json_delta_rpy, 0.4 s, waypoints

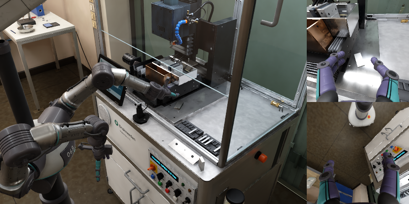R 261 -76 143, 0 0 -100, 0 100 0, 83, tips 0 -50 96, 8 49 97, -8 49 97. L 468 423 142, 46 76 -47, 80 -58 -15, 47, tips 0 29 96, 8 -29 97, -8 -29 96. Camera 517 -706 849, -10 82 -56, 99 11 -2

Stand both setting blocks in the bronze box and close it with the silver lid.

{"right": {"position": {"x": -0.1, "y": 0.0, "z": 0.0}, "index": {"index_x": 0.0, "index_y": -0.1, "index_z": 0.0}, "middle": {"middle_x": 0.0, "middle_y": -0.1, "middle_z": 0.0}}, "left": {"position": {"x": 19.3, "y": 7.0, "z": -80.4}, "rotation": {"roll": -6.7, "pitch": 6.4, "yaw": 8.0}, "grip": 0.58, "thumb": {"thumb_x": 0.0, "thumb_y": 0.2, "thumb_z": -0.1}, "index": {"index_x": 0.0, "index_y": -0.4, "index_z": -0.1}, "middle": {"middle_x": 0.0, "middle_y": -0.3, "middle_z": -0.1}}}
